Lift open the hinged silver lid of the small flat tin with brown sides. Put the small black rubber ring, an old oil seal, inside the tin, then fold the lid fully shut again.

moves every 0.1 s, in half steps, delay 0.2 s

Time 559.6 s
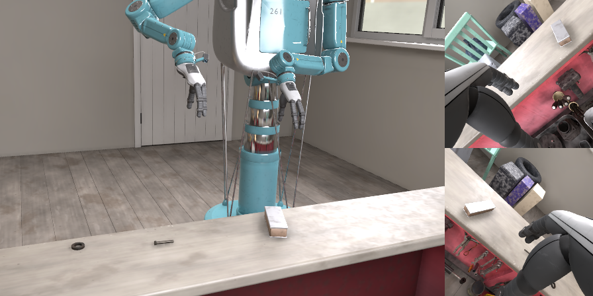C516 R482569600500600500539500408096t515488623i521606624m504606625e429502677 L561586645500600500461500592096t515512623i521394624m504394625e611538711

hold
Lt507496501i500497499m500499500
Lt537474501i501491496m500491499
Lt558443487i503475486m500477495
Lt552417467i505469479m500461482
Lt513409452i505469475m500464479
Lt488434462
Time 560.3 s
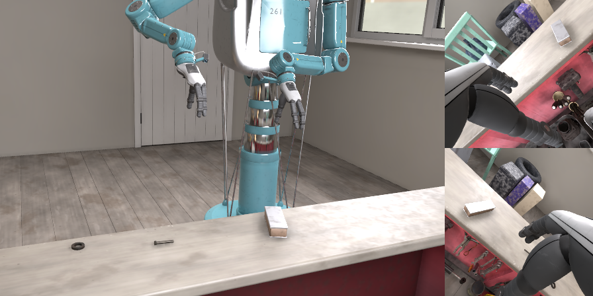C516 R482569600500600500539500408096t515488623i521606624m504606625e429502677 L561586645500600500461500592091t549491624i522386621m504384624e611538711

Lt479465479i501495494m500492493
Lt489489494i500504504m501500500
Lt495497499i498522514m501512509
Lt501502501i497544514m501536515
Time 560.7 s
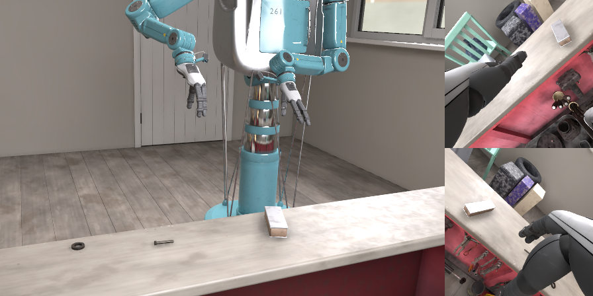C516 R482569600500600500539500408096t515488623i521606624m504606625e429502677 L561586645500600500461500592034t564402577i527357597m504349604e611538711

Lt501503503i497553503m500553508
Lt503504503i498540494m500548500
Lt504504502m500533492
Li500507496
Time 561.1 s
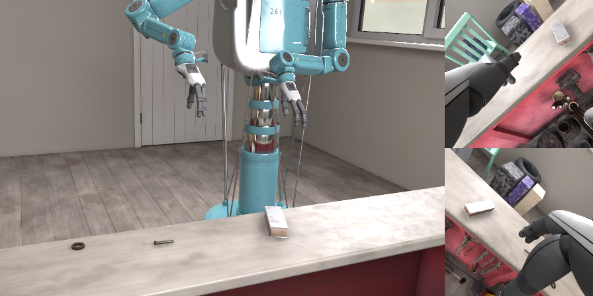C516 R482569600500600500539500408096t515488623i521606624m504606625e429502677 L561586645500600500461500592000t561401577i524399613m505383619e611538711

hold
Li500503499m500504499
R506490494500496500500t500506501i500494501m500494500 L499488491499508498500i499513493m500515492
R518476487501488497500t500510501i500490501m500489500 L496468479496518498500
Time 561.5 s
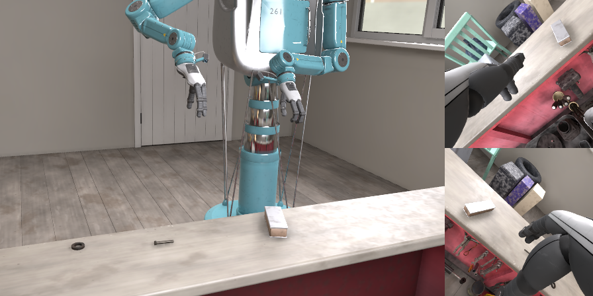C516 R482569600500600500539500408096t515488623i521606624m504606625e429502677 L561586645500600500461500592000t564404579i523419605m505415611e611538711

R531462474500480496500t500513503i500491502m500494500 L495446461495532496500i500512492m500513491
R540450466500474496500t500503500i500498500m500499500 L493430450494542494500i500504497m500505497
R545442463500472496500t500501500i500499500m500497500 L493420443493548492500t499499500i500503498m500503498e535476439
R547440462500470493500t500512501i500492501m500494500 L492416441493550492500t497499500i500504497m500504497e538470432
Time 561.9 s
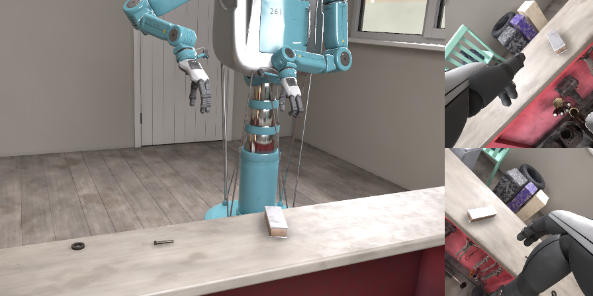C516 R486565597501600500546500411085t515497625i521597626m504598625e428499672 L561580640502600498473502596000t565405579i522432598m505430603e613537708

R549440461500470493500t500500499i500499500m500498500 L492416441491550494500t496498500i500504496m500505496e536466432
R549440461500470493500t500508500i500496500m500498500 L493418443491548494500t495498499i500505496m500505495e534462433
R547440462500470496500t501516499i500490500m500494500 L493418443491548494500t495497499i500504496m500505495
R544440461499470494500t500496499i500502499m500500499 L492416441493550492500t503501500i500501499m500501498
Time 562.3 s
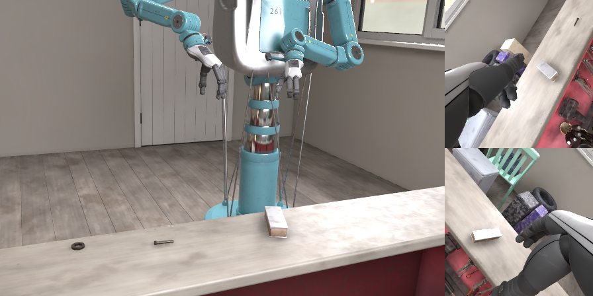C516 R495553589505600501563497423074t515504626i521592627m504594625e426488655 L559563628505599491508508599000t562403579i522437594m505435599e621531694

R544440461500472493500m500502500 L492416441493550492500t505502501
R547440462500470493500m500504500 L492416441491550494500m500499501
R549440461499470494500 L493418443491548494500
R549438461499470494500 L493418443491548494500
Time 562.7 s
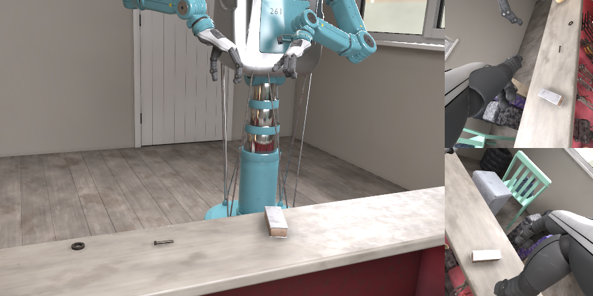C516 R505540581508600502578495438073t515505625i521592626m504594625e430485644 L558546616506598484542512590000t562403579i522439591m505438595e627521680

R543446467500474496500 L495428449494542494500
R534458475500478496500 L497444460495534496500
R520474483 L498466478497522499500
R508488493499496498500 L499484491
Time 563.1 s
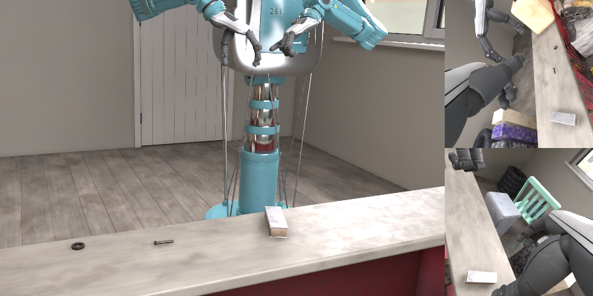C516 R515528574512599504589491455081t515499624i521595625m504595625e440494634 L556530604504597476570514570000t565404580i522439592m505438596e630508668

R502496499 L499498498500502500500
R500500500
L500500500
hold
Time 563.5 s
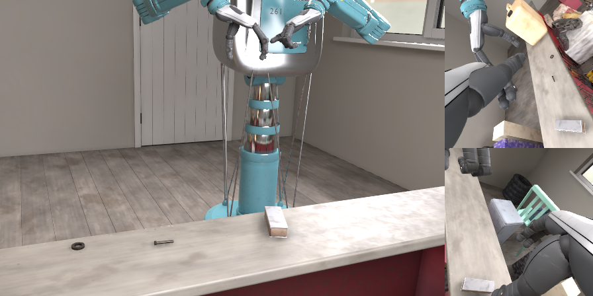C516 R517525572513599505591490461081t515499624i521595625m504595625e444495631 L556525601503597475577514562000t565404580i522439592m505438596e631504666

hold
R500502500 L500504500
R499508498e502510499 L500510500e501508497
R499518498e502520499 L500518500e501520497
R500528500e501528497 L500526500e500530496
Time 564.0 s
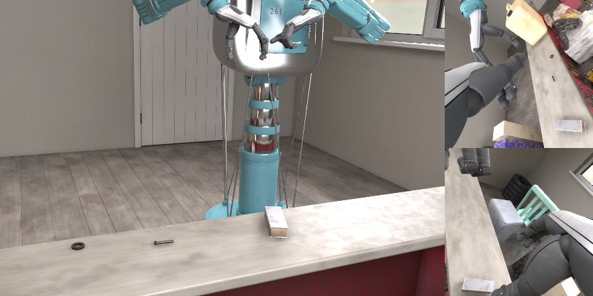C516 R517525572513599504591490460081t515499624i521595625m504595625e444495631 L556525601503597475577514563000t565404580i522439592m505438596e631504666

R500532500e498532497 L500532500e498540497
R500540500e498538497 L500540500e499548494
R500546500e498542497 L500546500e499554494
R500554500e498546497 L501554497e500558496
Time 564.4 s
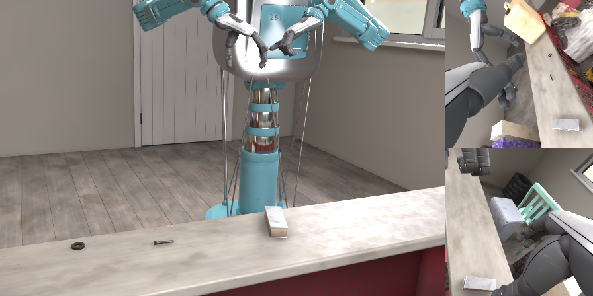C516 R517531572513599505591490460081t515499624i521595625m504595625e444500630 L556531601503597475577514563000t565404580i522439592m505438596e631510665

R500554500502500499500e498544497 L500554500e500558496
R500550500e497542495 L500550500502500499500e499556494
R500544500e497540495 L500544500e499552491
R500542500e497540495 L500544500e502552492
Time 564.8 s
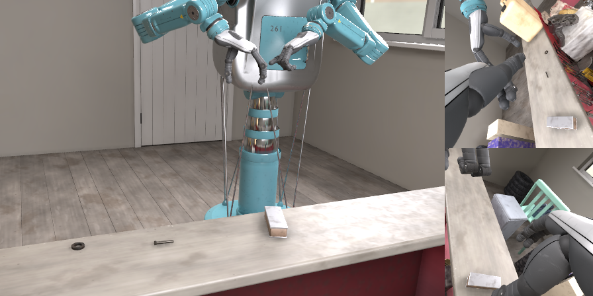C516 R517543572513599505591490460081t515499624i521595625m504595625e443509630 L556542601503597475577514563000t565404580i522439592m505438596e631522664

R500544500e497540495 L500544500e502552492
R500546500501500502500e497538495 L502546499e502552492
R499544498e497536495 L502542499e502552492
R499540498e495536496 L500540500e501550490
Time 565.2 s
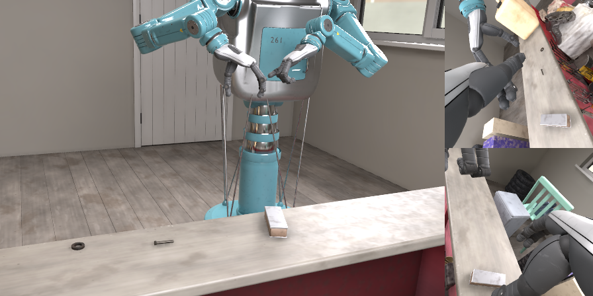C516 R517552572513599505591490460081t515499624i521595625m504595625e442518629 L556552601503597475577513563000t565404580i522439592m505438596e631533663

R500542500e493536497 L500542500e501552490
R500544500e493536497 L500544500e501552490
R500542500e493534497 L500542500501500502500e501552490
R500544500e493536497 L499544498e501552490
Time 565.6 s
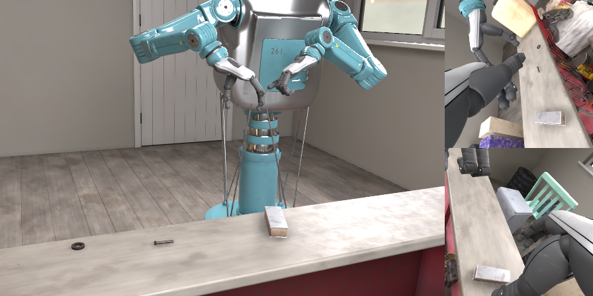C516 R517561572512599506591491460081t515499624i521595625m504595625e441525628 L556561601503597475577513563000t565404580i522439592m505438596e631543661

R500544500e495534496 L500544500e501552490
R500542500e495532496 L500542500e500552488
R500540500e493532497 L500540500e500552488
R500544500e493532497 L500544500e500554488
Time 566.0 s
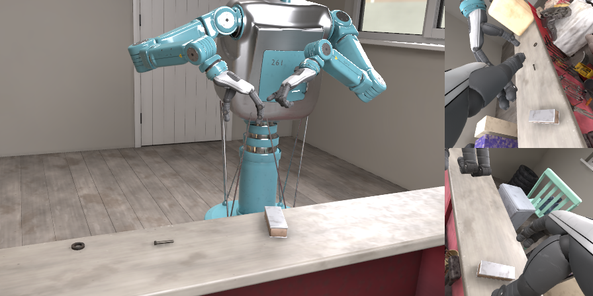C516 R517570572512599506591491460081t515499624i521595625m504595625e440533628 L556570601502597476577514563000t565404580i522439592m505438596e631554659

R500548500e493532497 L500546500e500554488
R500544500e495530496 L500544500e500554488
R500542500e495530496 L498542501e498554489
R500540500e495530496 L500540500e497552488
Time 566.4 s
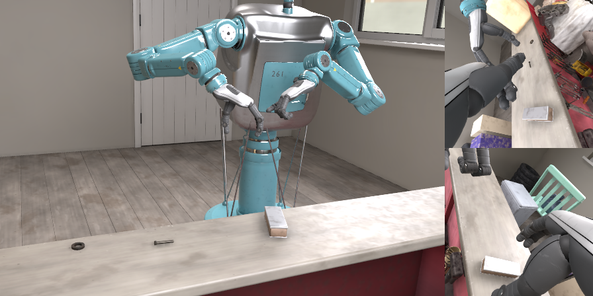C516 R517579572512599506591491460081t515499624i521595625m504595625e439539627 L556579601502597476577514563000t565404580i522439592m505438596e632566657

R503542501e496534498 L500542500e499552487
R500544500e498538497 L500544500e500554488
R500544500e499542498 L500544500e497554488
R500542500e500548500 L500542500e497554488
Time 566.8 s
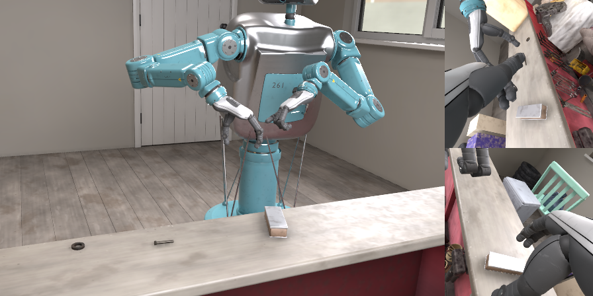C516 R517588572512599506591491460081t515499624i521595625m504595625e438546626 L556588601502597476577514563000t565404580i522439592m505438596e631577654

R501544502e503556501 L500542500e497554488
R500544500e504560502 L500544500e495556489
R500544500e505562504 L500544500e495556489
R498542501e505564504 L500542500e495556489
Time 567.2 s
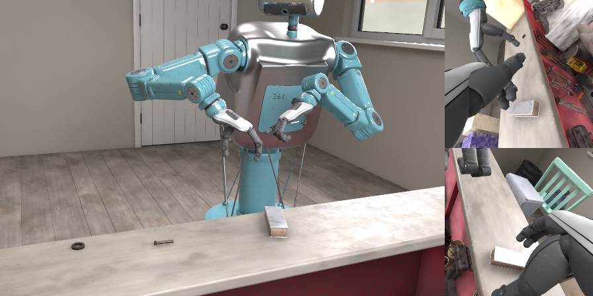C516 R517597572512599506591491460081t515499624i521595625m504595625e438556626 L556597601502597476577514563000t565404580i522439592m505438596e631588652

R498538501e506564506 L500538500499500498500e493554485
R500530500e507560503 L498530501e491550482
R500522500499500498500e505546501 L498522501e492540486
R500514500e504530502 L500514500e494526494
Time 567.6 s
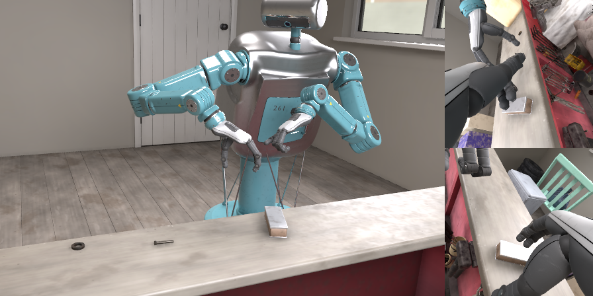C516 R517605572512599506591491460081t515499624i521595625m504595625e439569627 L556605601503597475577514563000t565404580i522439592m505438596e630600649

Re504516502 Le497512502
L501502502
L500502500500500500500
R500502500 L500502500
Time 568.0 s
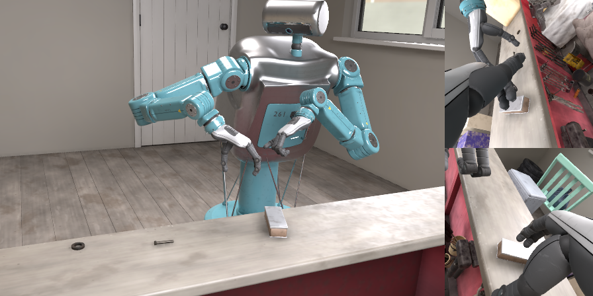C516 R517607572513599505591490460081t515499624i521595625m504595625e440576627 L556607601503597475577514563000t565404580i522439592m505438596e628605647

hold
hold
R512508493499492498500 L498512489497510499500
R523514484499484498500 L496522474496522498500
R533520473501476497500 L497532460494534494500
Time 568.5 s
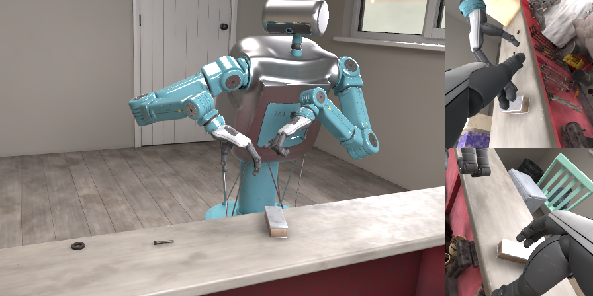C516 R517607572513599505591490461081t515499624i521595625m504595625e440576627 L556607601503597475577514562000t565404580i522439592m505438596e628605648

R539522467500474496500 L497538453493542492500
R541526463499472494500 L496542451491546494500
R543528462499472494500 L495544449492546495500
R545536463499472494500 L496548447492546495500
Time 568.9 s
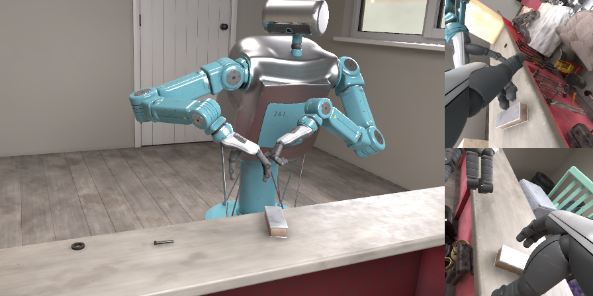C516 R524611566514599507596488477081t515499624i521595625m504595625e442571617 L555614592500595470591512540000t565404580i522439592m505438596e633603646

R545542466500474496500 L495552445492544495500
R538540474501478497500 L496546451492536495500
R526532482499486498500 L496538463495528496500
R513518490 L497520480
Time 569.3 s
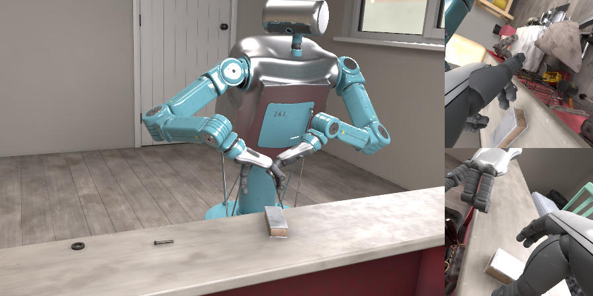C516 R533619559517598510599484496081t515499624i521595625m504595625e454583607 L554624581494594466599510509000t565404580i522439592m505438596e635598641

R504506495499498498500 L499508494
R500500500
hold
hold
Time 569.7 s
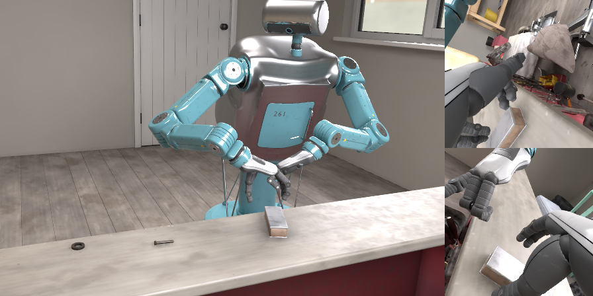C516 R536622557517598511599483501081t515499624i521595625m504595625e460587604 L553627578492594466600508500000t565404580i522439592m505438596e633595639

R500500500
R502502499t500505500i500497500m500497500
R510508497t500507500i500494500m500495500 L491504496500502500500
R518516496m500495500 L481510493e491490489
R525524494500502500500t500506500i500494500m500495500 L472514489497502499500e489482481
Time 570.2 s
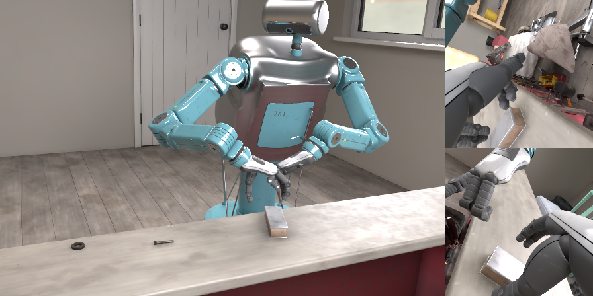C516 R536622557517598510599483501078t515501624i521593625m504594625e460587604 L553628578492594466600508500000t565404580i522439592m505438596e632596639

R526532496t500506500i500494500m500495500 L468516486e485478479
R517542497t500506500i500494500m500495500 L464518487e478478479
R508546498t500505500i500494500m500495500 L464518487498500501500e474478481
R503540501t500505500i500495500m500495500 L463518485e474478481
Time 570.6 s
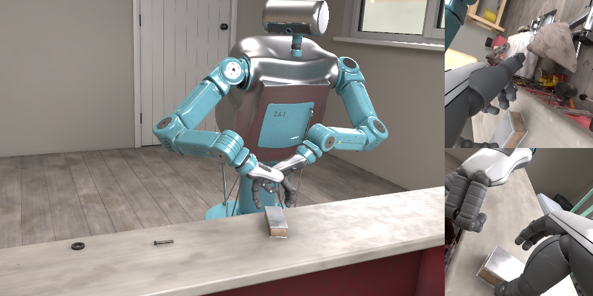C516 R540626556517598510599483500065t515507624i521587625m504588625e464590603 L548630575492593465600508499000t565404580i522439592m505438596e630592635

R501528502t500504500i500495500m500495500 L463516485497500499500e470476481
R500516500t500504500i500495500m500495500 L463518485e466478483
Rt500504500i500495500m500495500 L466518483e465478484
Rt500504500i500495500m500495500 L475520478498502501500e464480487
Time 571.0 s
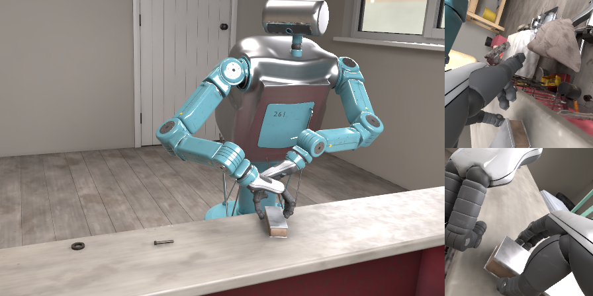C516 R542635556517598510599483500052t515514624i521579625m504582625e466593604 L540634572492593463600508499000t565404580i522439592m505438596e624588631

Ri500495500m500495500 L484520470e463486492
Rt500504500i500495500m500495500 L494520466
Rt500499500i500501500m500495500 L500520465
Ri500499500m499500500 L507516473
